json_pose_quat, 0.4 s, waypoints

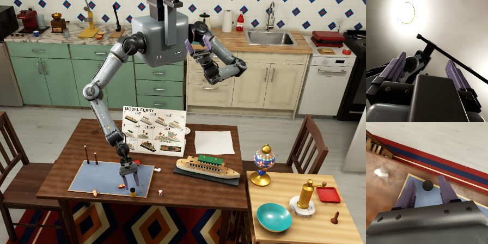R 490 -475 83, 51 -5 -86, -9 -100 0, 52. L 384 -10 795, -13 -45 89, 78 50 37, 94. Base. Camera 1710 -924 1379, -70 44 -56, 53 85 1
{"right": {"position": [0.490, -0.475, 0.083], "rotation": [0.012, 0.963, -0.046, 0.266], "gripper": 0.052}, "left": {"position": [0.384, -0.010, 0.795], "rotation": [0.866, 0.235, 0.047, -0.440], "gripper": 0.094}, "base": [0.000, 0.000, 0.000]}

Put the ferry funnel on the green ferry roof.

{"right": {"position": [0.488, -0.474, 0.045]}}
